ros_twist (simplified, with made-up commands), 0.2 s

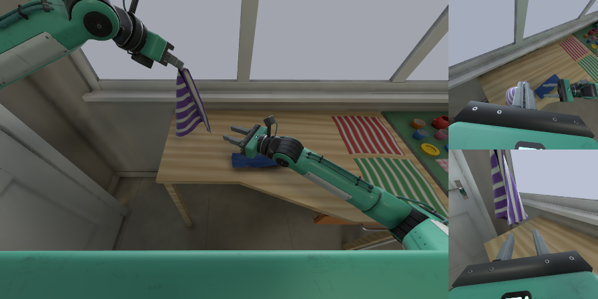R 570 -23 923, 56 81 -20, 83 -56 4, 40. L 615 126 1153, 53 -47 -71, -66 -75 0, 2. Base. Head 0 52. Camera 130 0 1394, 61 0 -79, 0 -100 0

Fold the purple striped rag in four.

right_twist: {linear: {x: -0.019, y: 0.009, z: 0.019}, angular: {x: 0.14, y: -0.06, z: -0.27}}
right_gripper: {position: 0.040}
left_twist: {linear: {x: 0.005, y: -0.004, z: 0.006}, angular: {x: -0.01, y: 0.01, z: 0.40}}
left_gripper: {position: 0.000}
cmd_vel: {linear: {x: 0.000, y: 0.000}, angular: {z: 0.00}}
head: {pan: 0.00, tilt: 0.00}
